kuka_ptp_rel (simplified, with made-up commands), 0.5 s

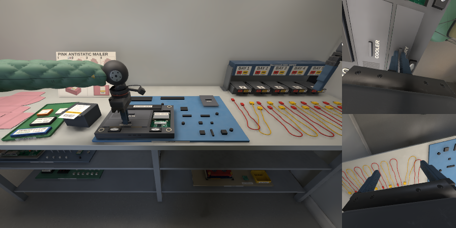R joints 6 110 16 119 -62 98 -148, 524 -511 1104, 0 0 -100, 0 100 0, 110. L joints 112 53 -104 124 -75 86 -21, 614 200 908, -4 0 -100, -100 0 4, 7. Torso joints 478. Head 0 33. Camera 147 -2 1256, 83 0 -56, 0 -100 0

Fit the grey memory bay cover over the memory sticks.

R: PTP_REL {A1 -0.05, A2 0.00, A3 0.00, A4 -0.04, A5 -0.01, A6 -0.02, A7 -0.04}
L: PTP_REL {A1 0.09, A2 0.38, A3 -0.02, A4 1.18, A5 -2.65, A6 -0.94, A7 0.97}
L: GRIP(0.0)
